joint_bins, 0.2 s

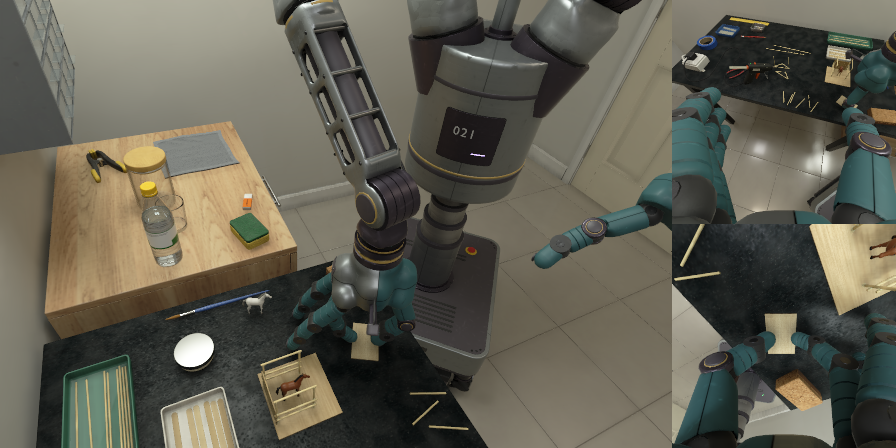R joints 17 72 27 88 106 -47 -50, 710 -93 29, 0 0 -100, 28 -96 0, 26, tips 0 -30 232, 37 140 225, 0 25 235, -37 140 224. L joints 23 34 -10 130 -61 -42 90, 683 273 287, 71 -41 -57, -49 -87 0, 202, tips 0 120 232, 37 -117 234, 0 -117 234, -37 -117 234. Torso joints 217. Camera 1200 -12 753, -71 -23 -66, -35 93 6

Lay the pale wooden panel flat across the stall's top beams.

128 126 129 129 129 127 128 14 128 128 128 128 124 130 128 128 128 128 123 131 128 128 128 128 128 128 128 255 128 128 128 128 128 128 128 128 128 128 128 128 128
